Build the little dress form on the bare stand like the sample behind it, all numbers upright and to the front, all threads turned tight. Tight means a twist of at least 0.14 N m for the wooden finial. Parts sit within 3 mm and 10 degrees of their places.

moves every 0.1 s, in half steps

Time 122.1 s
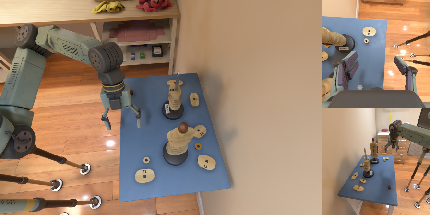C559 R468631310506591459401500484094e387596377

hold
hold
R514498507
R531496517
R550494524505496503500
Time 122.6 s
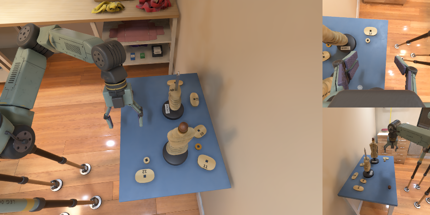C559 R471630311506591459401500484094e389595377

R561494528507492504500
R574494531512488507500
R584498536517482508500e576484474
R587500533521478509500e584496472
R588504529521476509500e584488464
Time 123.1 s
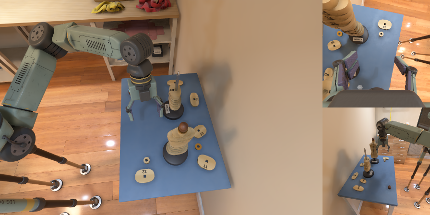C559 R490629319504595471404495472094e406591371

R585508524523476509500e577476455
R586512521524476506500
R587518519524476506500
R589522516522476505500
R589530510521478503500
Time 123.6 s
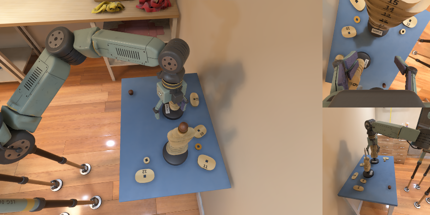C559 R513633325501599490413495452094e427587357

R592536505519480501500
R595546500515486500500
R595556498508492500500
R590568495
R583576493
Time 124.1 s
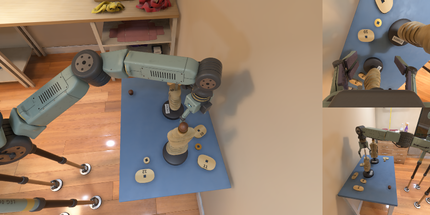C559 R536646325499600499418498442094e448595339

R568580491
R552580493
R536576495
R522568496
R510550498501500498500
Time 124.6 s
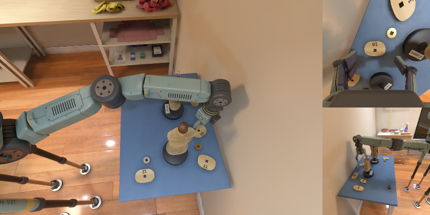C559 R548665323499600500418499442094e459608328

R506534499
R502518500
hold
hold
hold
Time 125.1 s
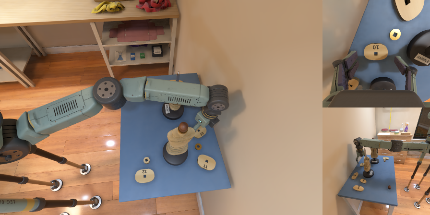C559 R549670323500600500418500442094e459610328

hold
R500516502
R500532502500498500500
R500542502
R502538500
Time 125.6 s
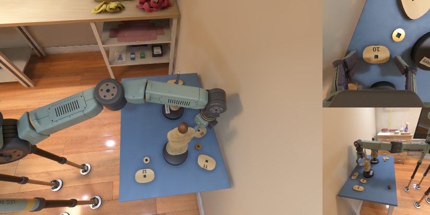C559 R549676323500600500419500441094e459613329

R500530500
R500518500
R500508500
hold
R500500500500500500475
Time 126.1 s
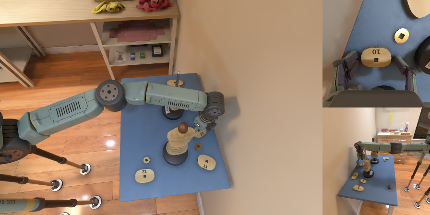C559 R549679323500600500419500441094e459615329

hold
hold
hold
hold
hold
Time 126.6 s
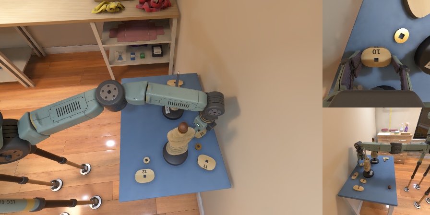C559 R549679323500600500419500441075e459615329

hold
hold
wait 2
R498484500
R494462501
R486440502
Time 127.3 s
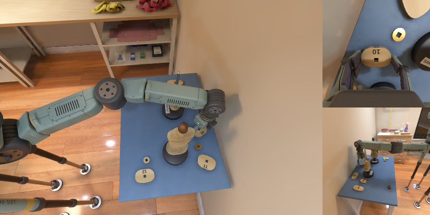C559 R548674324500600500419500441075e458613330

R473430501
R453422502
R435418502
R416424503499506502500
R402434505499514502500
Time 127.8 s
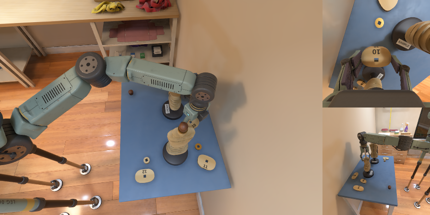C559 R532655324501600501417501444075e447598344

R396452506499530502500
R394466505499548502500
R396484504499562502500
R402502503499566502500
R408522503499568504500
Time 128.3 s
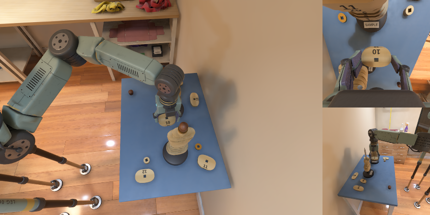C559 R506649325501600501401501488075e425590361

R416540503499568504500e442528548
R433558503499562502500
R447570503498556500500
R467570500498544500500
R482562501500530502500
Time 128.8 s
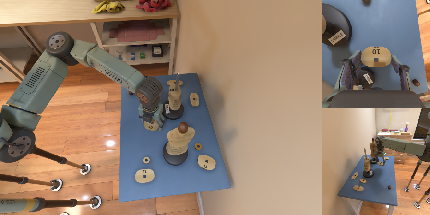C559 R492665326500600500407500536075e413599371

R492550500500518502500
R496536501500508500500
R500518500
R500506500
hold
hold
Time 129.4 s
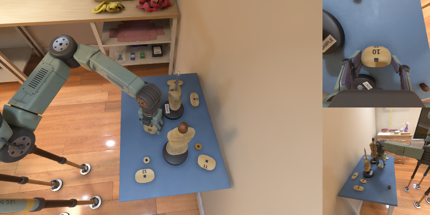C559 R491672326500600500409500541075e413603372

R500512500500502500500
R500524500
R500532498
R500530498
R500524500
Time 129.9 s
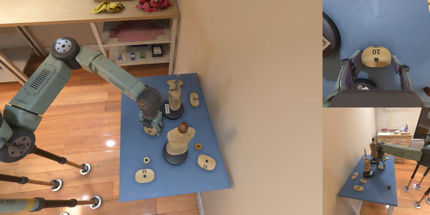C559 R491677326500600500409500542075e414606372

R500516500
R500508500
R500502500500500500513
hold
hold
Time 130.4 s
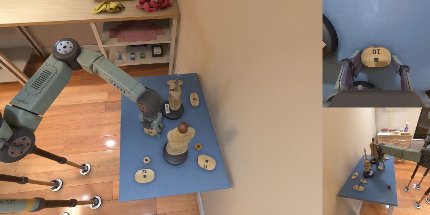C559 R491679326500600500409500542078e414607372

hold
R500500500
hold
hold
R500494500
R500488500
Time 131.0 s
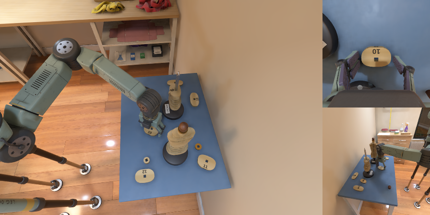C559 R491679326500600500409500542088e414607372

R500478500
R500472500
R500470500
R500476500
R500486500
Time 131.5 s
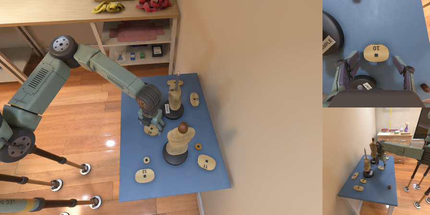C559 R491672326500600500409500542088e414603372

hold
hold
hold
R496490501502508500506
R495480503503520497500
R491476504505536497500
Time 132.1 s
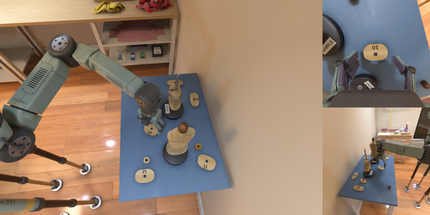C559 R490671326500600501411500546091e413602372

R489480505508550498500
R487484505512564499500
R487486505515572500500e492496502
R485486506515578502500e492498502
R485486506516580504500
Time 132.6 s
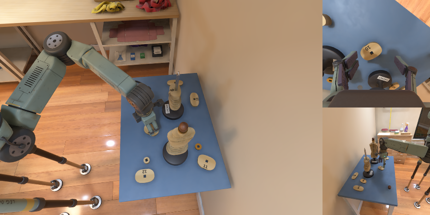C559 R487665328505599510453493588094e410600373

R485486506518580506500
R487486505518580508500
R490486502519580510500
R496484501519580511500
R501484498520580513500
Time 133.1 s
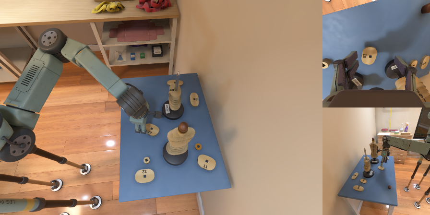C559 R484662329510597522524476594094e408596372

R507486494522580515500
R512490491523578517500
R514496490523576517500
R516500492523574519500
R514506492524574523500
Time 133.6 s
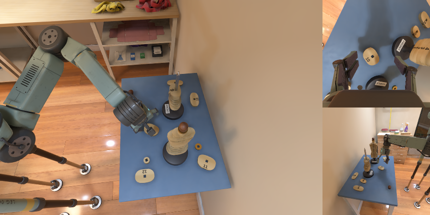C559 R487660327515593533582469549094e413592369

R515510494525574525500
R513514495525574526500e526502487
R509518496525570526500e526528497
R507520496525564525500e523528500
R505520497522556521500
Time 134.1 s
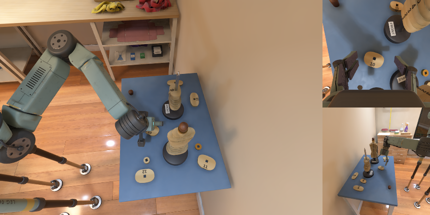C559 R490664325519588543598487483094e420595366

R504518499517544518500
R500516500512530513500
R500514500508518508500
R500510500505508503500
hold
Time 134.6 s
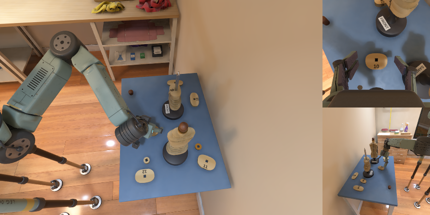C559 R490667325522585548591500458094e422594364

R500500500
hold
R500502500
R500516500
R500532500498498500500
R500540500
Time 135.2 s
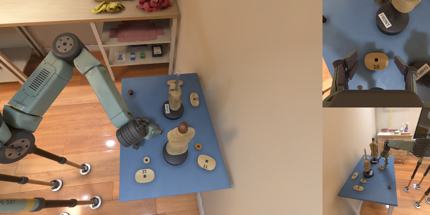C559 R490672325521585547591500459094e423596365

R502538500
R500530498
R500518498
R500508500
hold
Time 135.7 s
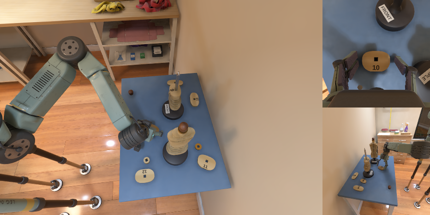C559 R491677325521585547591500459094e425599365

hold
R500500500500500500475
hold
hold
hold
hold
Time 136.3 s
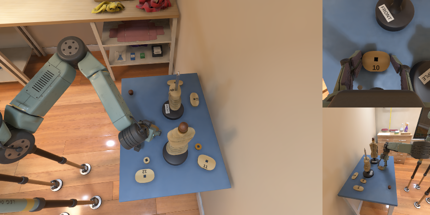C559 R491677325522585547591500459076e425599365

hold
hold
hold
hold
hold
R500482500
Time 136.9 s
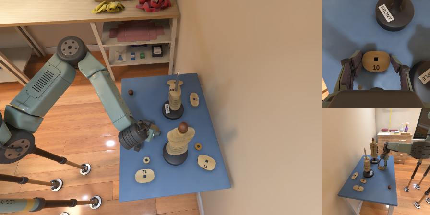C559 R491677325521585547591500459074e425599365

R500462502500502500500
R501438504500506500500
R503424503500510502500
R505410505500518502500e465470507
R510402506500526500500e460498521
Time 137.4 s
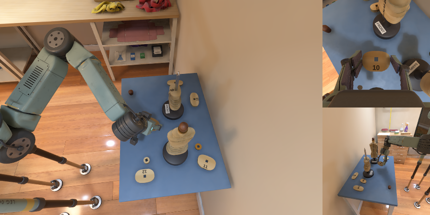C559 R491658326526586545586501450074e419591365

R511400510500530500500e458500521
R511400512500532500500e456486515
R511406510500532500500e457480511
R511410510500534500500
R513410511500536500500
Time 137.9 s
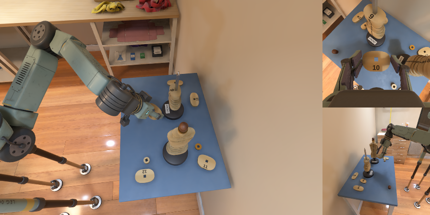C559 R494633328538586535567500426074e407589369

R513412511500536498500
R514414513500534498500
R514412513500536500500
R516412514500534500500
R520414520502534500500
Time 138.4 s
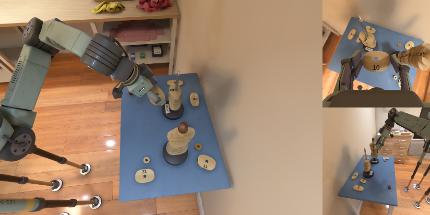C559 R498610332547586521541500409074e401587371

R529424534502534500500
R543436547500532500500
R555460560500530500500
R561482567501528498500
R555498562501520498500
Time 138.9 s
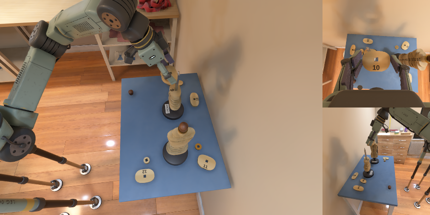C559 R510598346551586507514500401074e405589370

R549504553501514498500
R537506540502508500500
R523504525
R512502513
hold
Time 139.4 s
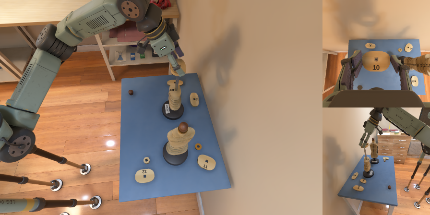C559 R517599353551586505509501400074e410591369

hold
hold
R498512500500500498500
R498522499498500499500
R500524500
R500520500e500518506
